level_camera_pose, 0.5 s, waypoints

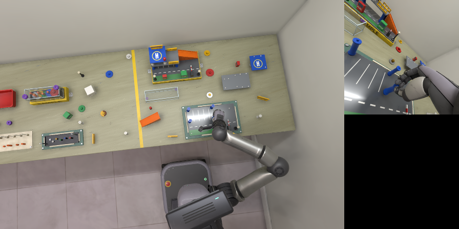R 227 1233 187, -1 100 4, 27 -3 96, 3, tips 12 34 103, 20 48 104, 5 51 105, -8 36 47. Base. Camera 1319, 0 99 16, 100 0 0
R557808297499600504527497596003t500500500i500500500m500500500r500500500 B500500500

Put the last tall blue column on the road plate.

R558813296500600500527500596000t502508498i499496499m500493497
